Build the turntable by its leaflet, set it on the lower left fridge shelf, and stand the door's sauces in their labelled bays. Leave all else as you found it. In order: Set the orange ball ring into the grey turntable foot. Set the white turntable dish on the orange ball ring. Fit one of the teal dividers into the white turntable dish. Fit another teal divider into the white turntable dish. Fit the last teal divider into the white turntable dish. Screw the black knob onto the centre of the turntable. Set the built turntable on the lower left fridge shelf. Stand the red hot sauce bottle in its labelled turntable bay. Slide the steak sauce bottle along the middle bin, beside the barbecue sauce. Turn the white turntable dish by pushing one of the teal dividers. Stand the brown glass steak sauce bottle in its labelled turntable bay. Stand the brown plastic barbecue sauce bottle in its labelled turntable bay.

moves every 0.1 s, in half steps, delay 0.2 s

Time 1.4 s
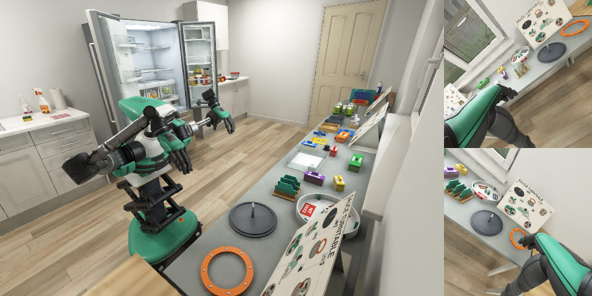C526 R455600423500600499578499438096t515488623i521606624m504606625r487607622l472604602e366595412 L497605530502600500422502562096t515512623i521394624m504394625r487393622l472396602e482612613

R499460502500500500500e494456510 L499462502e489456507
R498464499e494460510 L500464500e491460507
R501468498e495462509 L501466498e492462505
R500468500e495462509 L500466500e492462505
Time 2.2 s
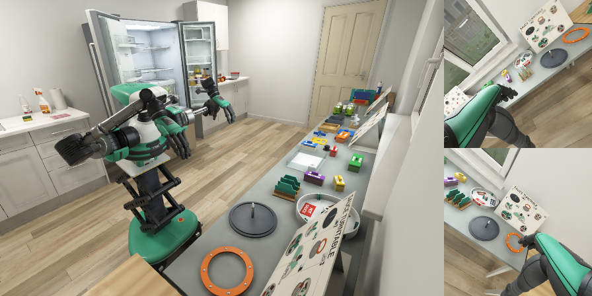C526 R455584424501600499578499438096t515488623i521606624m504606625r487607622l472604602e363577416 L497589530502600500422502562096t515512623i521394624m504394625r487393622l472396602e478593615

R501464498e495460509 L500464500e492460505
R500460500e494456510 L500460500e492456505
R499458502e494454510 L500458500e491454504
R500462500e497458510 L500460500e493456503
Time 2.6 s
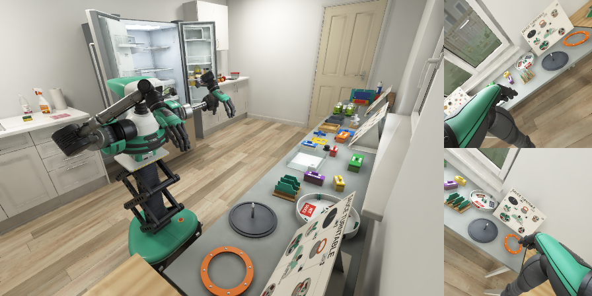C526 R455576423501600499579499438096t515488623i521606624m504606625r487607622l472604602e362568418 L497581530502600500422501562096t515512623i521394624m504394625r487393622l472396602e477584616

R500462500e497458510 L500462500e493458503
R500462500e497458510 L500462500e493458503
R500462500e497458510 L500462500e495460501
R500462500e499460509 L500460500e497462498
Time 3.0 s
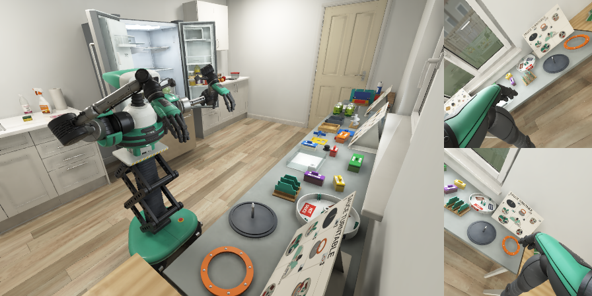C526 R455568424501600499579499438096t515488623i521606624m504606625r487607622l472604602e361559421 L497572530502600500422501562096t515512623i521394624m504394625r487393622l472396602e475575616

R500462500e499460509 L500462500e497462498
R501464498500500500500e498462508 L500466500e495462501
R501464498e499462509 L500464500e498462499
R500468500e499466506 L500466500e496466500
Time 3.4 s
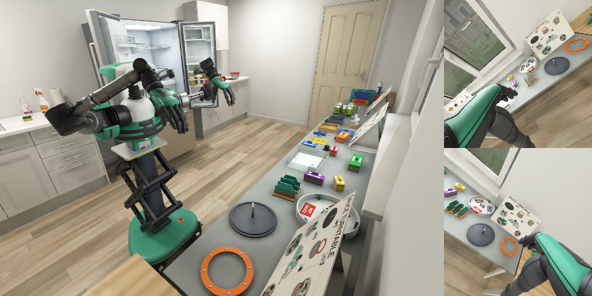C526 R455560423501600499579499438096t515488623i521606624m504606625r487607622l472604602e360550422 L497564530502600500422501562096t515512623i521394624m504394625r487393622l472396602e474566616

R500466500e499464506 L500464500e496464500
R500460500e498458508 L500460500e496460500
R500462500e498460508 L500462500e497462498
R500466500502500501500e500466507 L500466500e499468497
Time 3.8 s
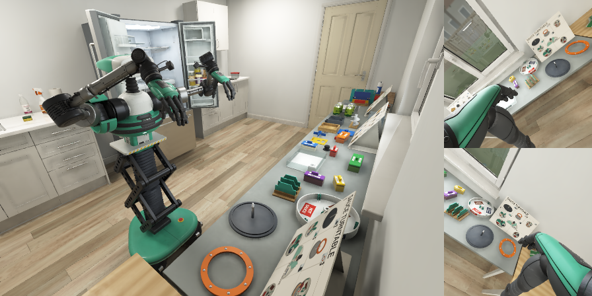C526 R456552423501600499579499438096t515488623i521606624m504606625r487607622l472604602e360542424 L497557529502600500422502562096t515512623i521394624m504394625r487393622l472396602e473559616

R501470498e500470504 L503470499e499470497
R501466498e500464504 L503466499e498464499
R500458500e499456506 L500458500e497458498
R499456502e499456506 L497454501e498458496
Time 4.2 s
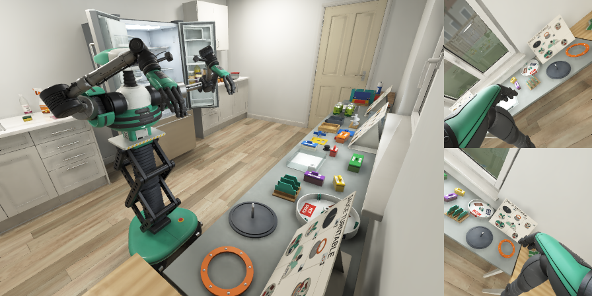C526 R456545423500600500579500438096t515488623i521606624m504606625r487607622l472604602e360535425 L498550529501600500422501562096t515512623i521394624m504394625r487393622l472396602e473551616

R500460500e500458504 L500458500502498501500e500460496
R501458498e500456504 L503458499e499458497
R501460498e500456504 L503460499e498460499
R500466500e498460503 L500466500e497464501
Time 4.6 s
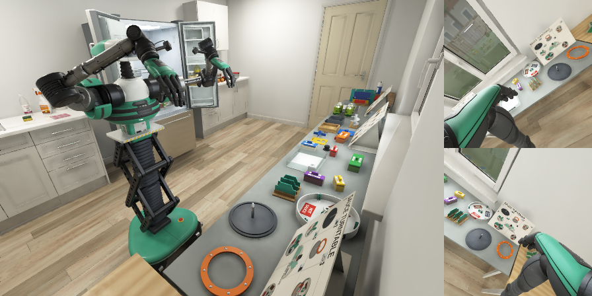C526 R456536423500600500579500438096t515488623i521606624m504606625r487607622l472604602e360526427 L498540529501600500421501562096t515512623i521394624m504394625r487393622l472396602e473543615

R500472500e499468502 L498472499e497470501
R500478500e500476500 L500478500e500478500
R500484500e500482500 L500484500
Re500492500 L500492500
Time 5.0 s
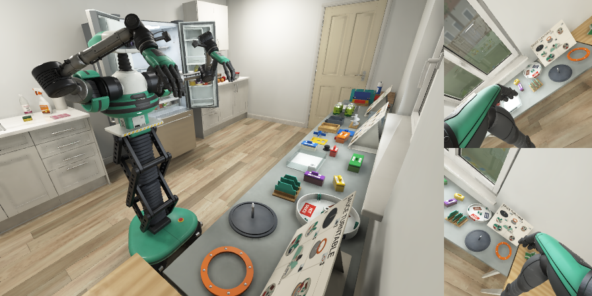C526 R456529423500600500579500438096t515488623i521606624m504606625r487607622l472604602e360517427 L498533529501600500421501562096t515512623i521394624m504394625r487393622l472396602e472535615

hold
hold
R500494500
hold
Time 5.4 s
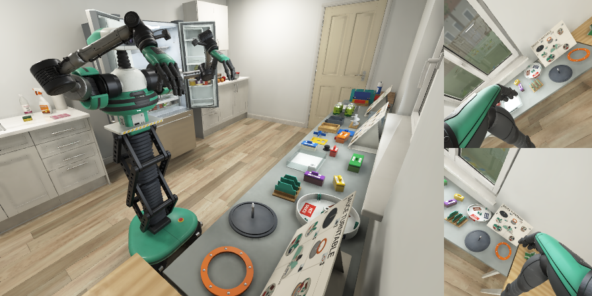C526 R456528423500600500579500438096t515488623i521606624m504606625r487607622l472604602e359515427 L498532529501600500421501562096t515512623i521394624m504394625r487393622l472396602e472533615

hold
B501500499
L500498500 B504502496
B509503491
R504500498 B513505486
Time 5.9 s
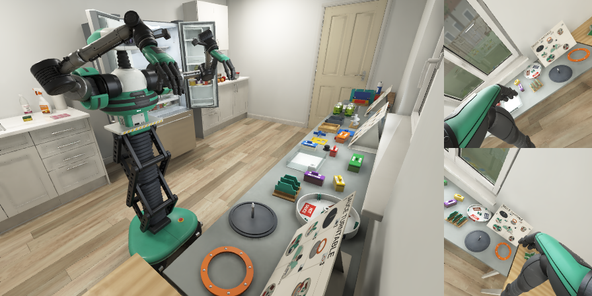C526 R456528423500600500579500438096t515488623i521606624m504606625r487607622l472604602e360515427 L498532529501600500421501562096t515512623i521394624m504394625r487393622l472396602e472533615

B518507481
B522509476
B526509472
B530510469
